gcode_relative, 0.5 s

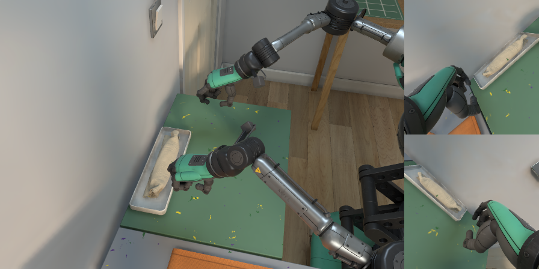R 669 -35 136, 14 1 -99, 97 19 14, 16, tips 17 25 106, 17 69 108, 6 43 74, -10 40 66, -22 39 60. L 665 279 133, 12 1 -99, -98 15 -12, 17, tips 17 -24 106, 17 -69 108, 6 -43 74, -10 -40 66, -21 -39 60. Base. Camera 521 812 834, 15 -71 -69, -97 -23 2

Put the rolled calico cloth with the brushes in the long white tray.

M2
